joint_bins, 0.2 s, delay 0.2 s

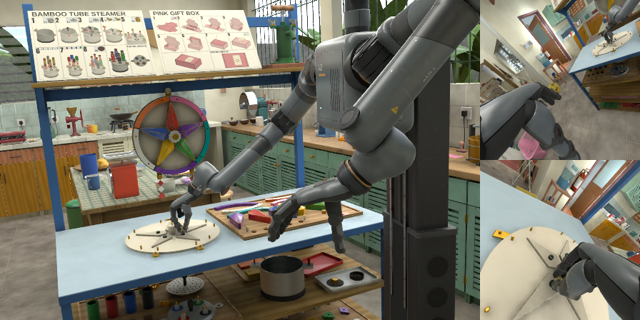R joints 13 56 -48 79 14 -37 75, 559 -431 870, 0 0 -100, 92 -38 0, 3, tips 17 36 124, 24 57 126, 6 56 125, -14 42 56. L joints 48 135 -97 134 -160 -17 -123, 300 368 1083, 18 -10 -98, -86 47 -20, 96, tips 17 13 122, 29 -106 123, 6 -107 125, -18 -107 121. Torso joints 851. Base. Camera 504 1133 1381, -11 -98 -18, -99 12 -7

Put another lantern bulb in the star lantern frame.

128 125 128 123 125 130 129 0 128 128 128 128 128 128 128 128 128 128 128 128 128 128 128 128 128 128 128 255 128 128 128 128 128 128 128 128 128 128 128 128 128 128 128 128
